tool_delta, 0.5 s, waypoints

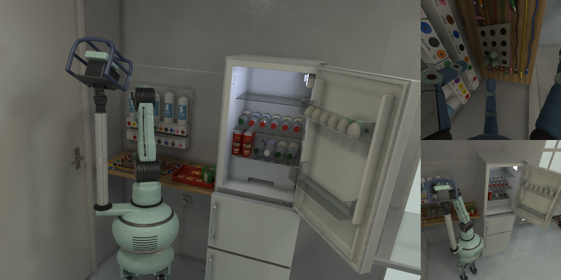R -418 599 2028, 3 90 44, -83 27 -49, 100, tips 0 -55 146, 97 56 127, -7 4 146. Base. Camera 925, 2 31 95, 100 -7 0

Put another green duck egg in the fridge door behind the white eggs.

R456534680496509501501t500501500i501500499m500500500
